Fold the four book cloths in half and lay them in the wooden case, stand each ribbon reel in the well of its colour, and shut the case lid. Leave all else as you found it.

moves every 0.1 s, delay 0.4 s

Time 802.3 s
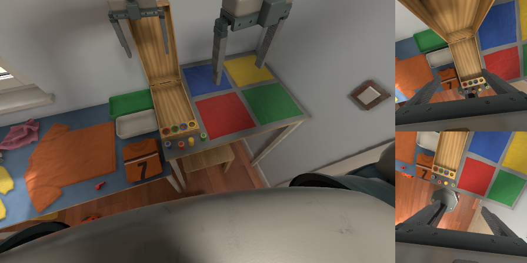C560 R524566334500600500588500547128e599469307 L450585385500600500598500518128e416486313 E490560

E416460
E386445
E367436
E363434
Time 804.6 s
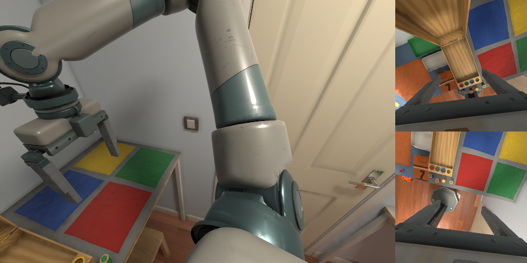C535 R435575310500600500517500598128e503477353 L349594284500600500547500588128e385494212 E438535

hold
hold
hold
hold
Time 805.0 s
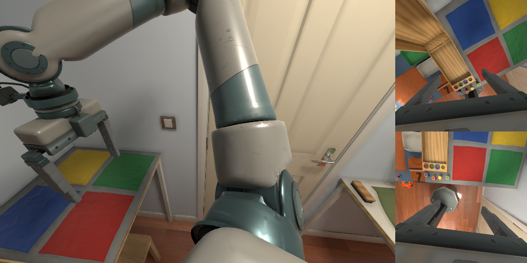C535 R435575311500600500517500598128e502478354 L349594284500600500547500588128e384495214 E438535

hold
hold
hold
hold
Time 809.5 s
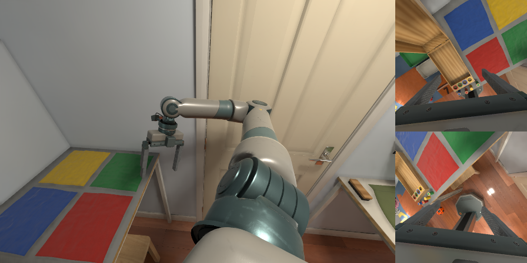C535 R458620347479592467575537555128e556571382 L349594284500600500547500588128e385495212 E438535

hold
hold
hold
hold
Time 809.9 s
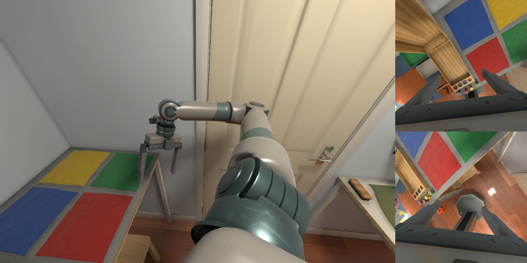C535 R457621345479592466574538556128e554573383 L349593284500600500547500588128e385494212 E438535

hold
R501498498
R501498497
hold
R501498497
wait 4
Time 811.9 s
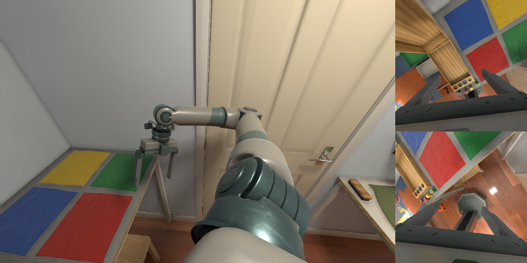C535 R453624340480591463572539558128e548580383 L349594284500600500547500588128e384495212 E438535

R467511446502486500500e427523493
R467509443504485500500e422518491
R469506442506484501500e419511488
R470504442508483501500e416505485
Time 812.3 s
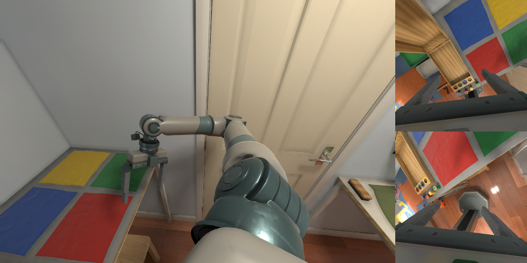C535 R445629328484590459566540563128e533589383 L349594284500600500547500588128e384495212 E438535

R472502444510482502500e416498482
R475501446511482502500e417492479
R478500450512482503500e421487476
R481499453513483503500e424481474
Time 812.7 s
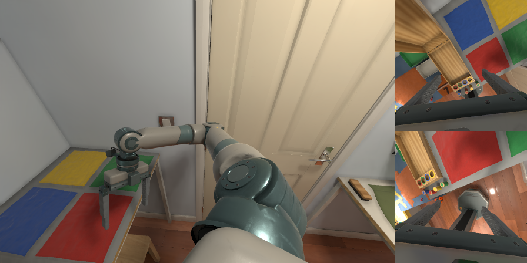C535 R435633311491591460556538574128e510595381 L349594284500600500547500588128e385494212 E438535

R483499459514484504500e430476473
R485498464515485504500e435472473
R487498469515487504500e441473471
R489498474514488505500e449474472
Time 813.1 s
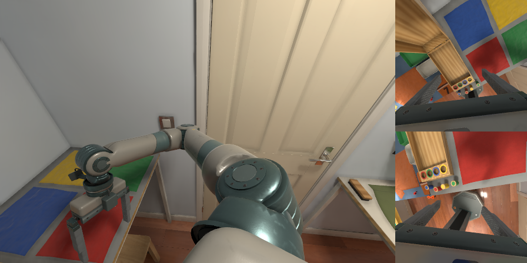C535 R427634295496595469539530587128e484594375 L349594284500600500547500588128e385494213 E438535

R491498478513489504500e457476475
R492498483511491504500e465477478
R494498487509492503500e472481480
R496498491507494503500e480485485
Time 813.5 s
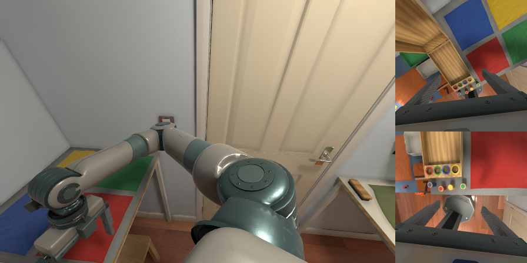C535 R421634283496599484523516596128e463586366 L349594284500600500547500588128e385494213 E438535

R498499493505496502500e486489489
R499499496
hold
hold
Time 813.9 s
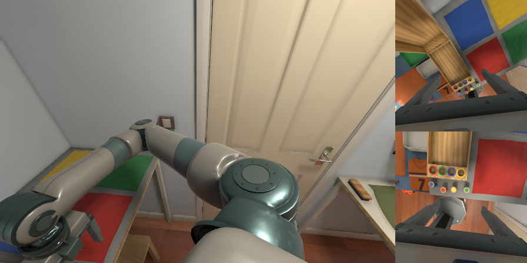C535 R418633278493600497512504599128e450579359 L349594284500600500547500588128e385494213 E438535

hold
hold
hold
R501499500
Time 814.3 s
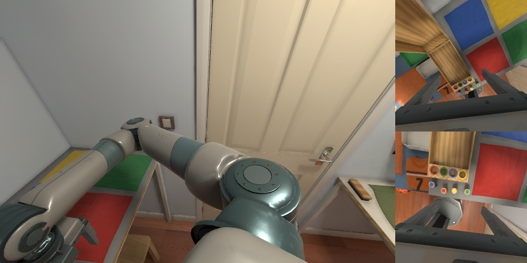C535 R418633276491600501508500600128e447576356 L349594284500600500547500588128e385494213 E438535

R502499500
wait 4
B503497500
B511490500
B521479500
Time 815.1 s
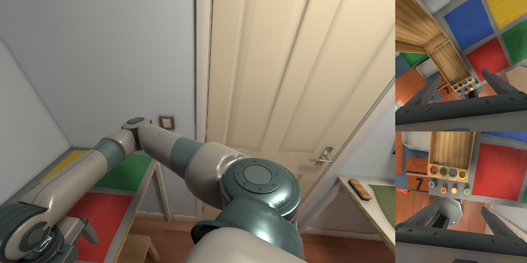C535 R418633276491600501508500600128e447576356 L349594284500600500547500588128e385494213 E438535

R499501504500500500500 B531469499
B539461499
B545456499
B546455499
B544456499
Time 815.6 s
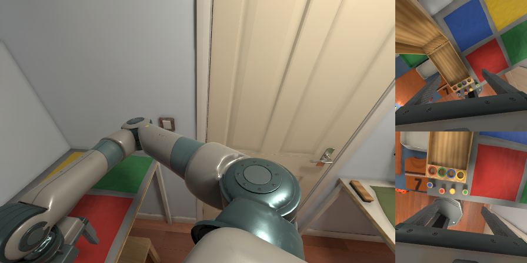C535 R417633277491600501508499600128e445576362 L349594285500600501547499589128e383495219 E438535

B539461499
R503497494 B533468500
B523478500
B512488500
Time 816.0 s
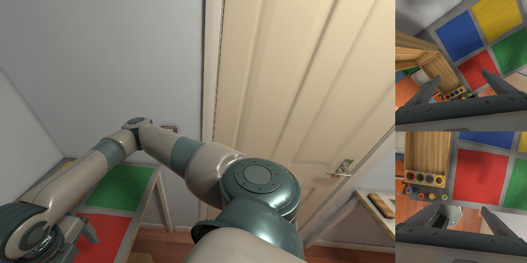C535 R417634276492600501509500600128e447576355 L349594284500600500547500588128e385495212 E438535

hold
hold
hold
hold
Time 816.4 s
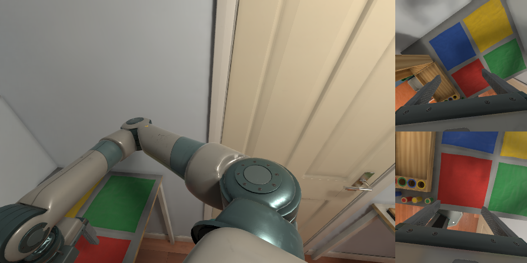C535 R418633275491600501508500600128e447575354 L350594283500600500547500588128e386494210 E438535

hold
hold
hold
hold
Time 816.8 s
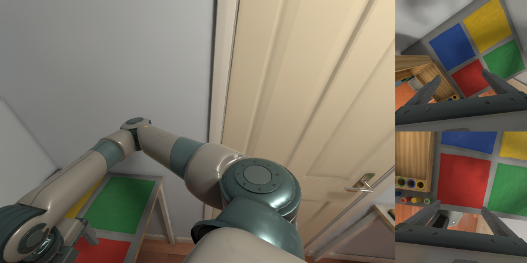C535 R418633276491600501508499600128e446576356 L349593284500600500547500589128e385494213 E438535

hold
hold
hold
hold
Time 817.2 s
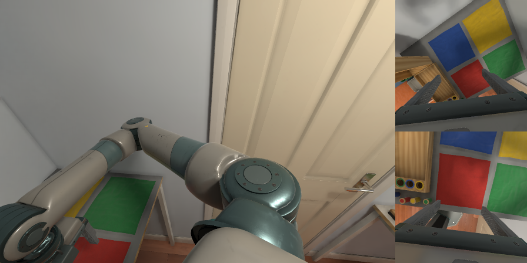C535 R418633276492600501508500600128e447576355 L349594284500600500547500588128e386494212 E438535

hold
E502500
E517504
E544510
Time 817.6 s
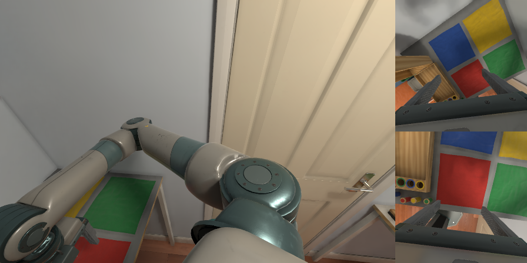C535 R417633276491600501508500600128e446576356 L349594284500600500547500588128e385494213 E438535

E578518
E610526
E636532
E652536
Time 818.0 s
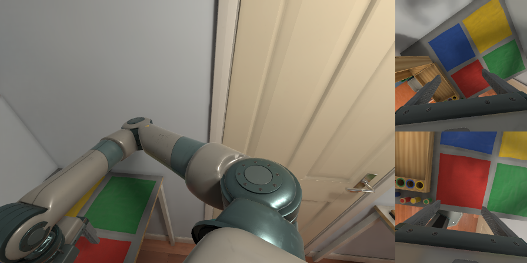C535 R418633277491600501510500600128e448576356 L350594286500600500548500588128e385494214 E439535

E657537
E650535
E632531
E603524
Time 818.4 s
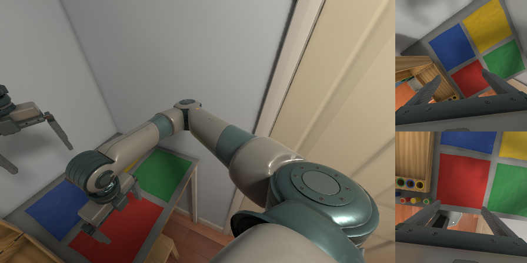C540 R442631304492600504546500589128e499574366 L382592337500600500577500564128e388492258 E461540

E567516
hold
hold
hold
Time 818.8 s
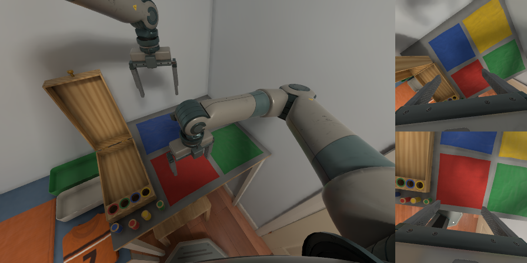C549 R497628324496600508589500545128e580571341 L468589386500600500600500507128e426489318 E497549

hold
hold
hold
hold
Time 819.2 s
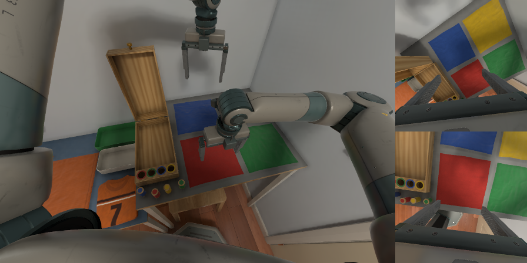C552 R518627322498600508597500523128e602570320 L504588389500600500599500484128e447488333 E510552

L499500498
L500504495499500501500
L500511489498500502500e500513509
L501520483496500503500e498521514
L502528476494500504500e494529518
L502535471493500505500e493536522
L503539467493500505500e492542524
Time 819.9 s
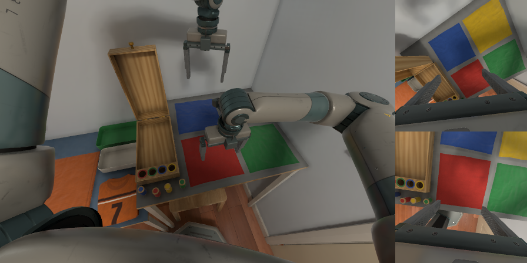C552 R518627322498600508597500523128e603570319 L504588389500600499599500483128e448488333 E510552

L503542464494500506500e490549526
L504542463495499505500e488555526
L504541464497498505500e486560525
L504539468499497504500e484564523
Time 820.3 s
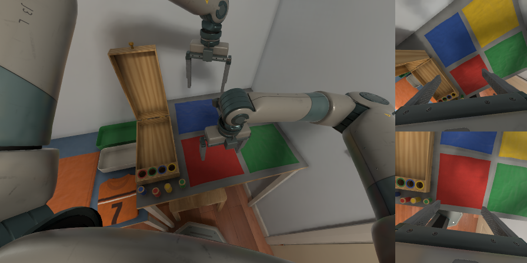C552 R518627322498600509597500523128e603570319 L505599381494600492598504483128e445498339 E510552

L504536473502495503500e483567521
L505531479504493501500e482569518
L505527485506491499500e480568514
L504522491508489498500e480566510
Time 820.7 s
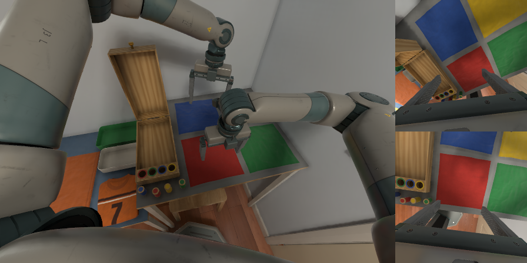C552 R518627322498600508597500523128e603569319 L506611371489599488598509484128e442509345 E510552

L503518496510487496500e479564506
L501513501510485496500e480559504
Re501501499 L500510505510485495500e481555501
L499506507509485495500e485546499
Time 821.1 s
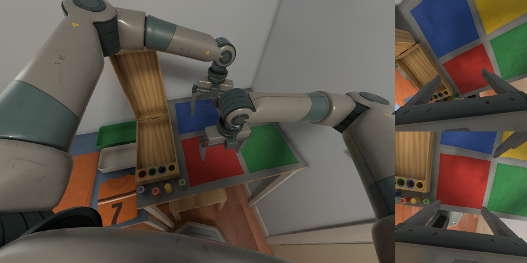C552 R518627322498600508597500523128e603570319 L508621365489599491599511491128e436529350 E510552

L498505507509486495500e486542497
L497503507508487496500e489532497
L497501506506490497500e491525497
L497501504504493498500e495516498
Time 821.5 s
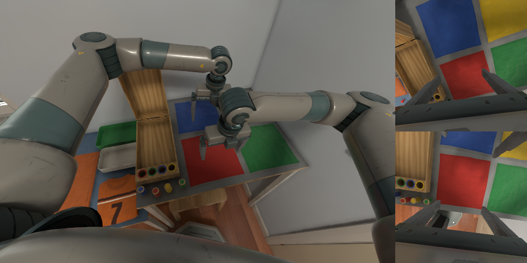C552 R518627322498600508597500523128e603570319 L508625366494600501599506510128e429551352 E510552

hold
hold
hold
L500499499
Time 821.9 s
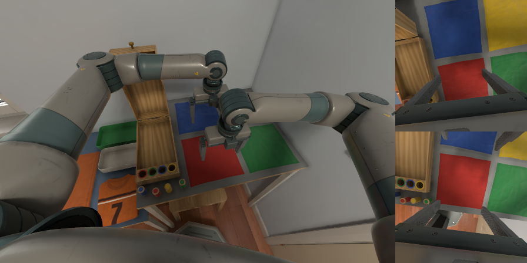C552 R518627322498600508597500523128e603570319 L508627368497600507598501521128e426559351 E510552

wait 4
L500498498
hold
hold
R500506498500500500493 L499506497500500500493
R500514497500500500483 L499514497500500500483
R500523496 L499523496499500499500
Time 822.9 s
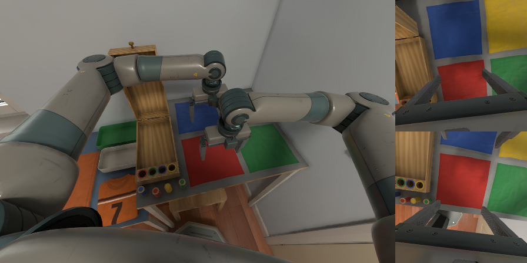C552 R518627322498600508597500523128e603570319 L507627368498600508597500523128e425561351 E510552

R500529496499500500487 L500529497499500499487
R500534496 L500534496
R500538496499500500487 L500538496499500500487
R500540495499500500500 L500541495
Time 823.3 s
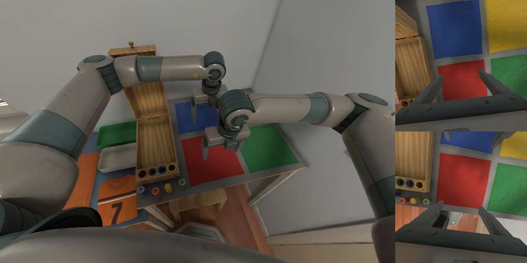C552 R518629322498600508597500523111e603571319 L507628368498600508597500523111e425562351 E510552

R500542495499500500488 L500542495499500500488
R500542495 L500542495
R500541495499500500490 L499542495499501499490
R500539495e500520491 L499539496
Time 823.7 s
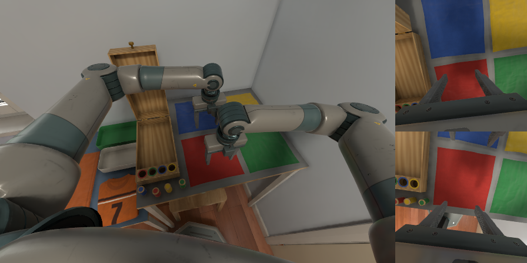C552 R518640321498600507597500523085e603580316 L507640367498600507597500523085e425569350 E510552

R500535495499500500493e500518492 L499537496499500499493
R500531496 L500531497
R500526496 L500527497
R500517497 L500517497
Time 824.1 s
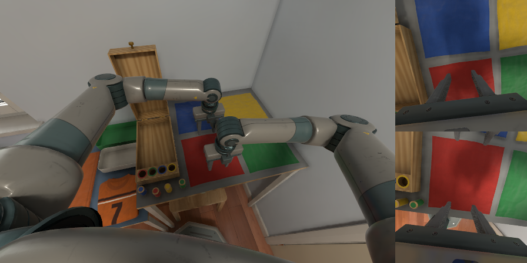C552 R518652320498600506597500523063e603586314 L507651366498600506597500523063e425575348 E510552

hold
hold
hold
hold
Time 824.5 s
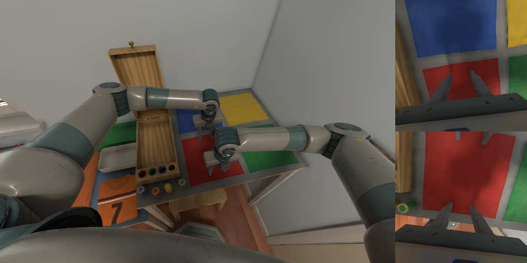C552 R518663319499600505597500523056e603593311 L507663365499600505597500523056e426582346 E510552

R499501499 L500501500
R499502499 L500502500
R500504499 L500504500
R500505499 L500505500
R500505499 L500505499
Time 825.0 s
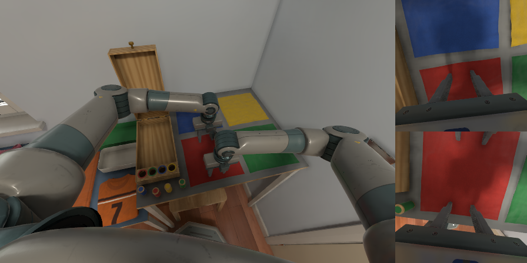C552 R518665319498600505597500523056e603593311 L507665365499600505597500523056e425583346 E510552

R500504499 L500504499
L500503499
hold
hold
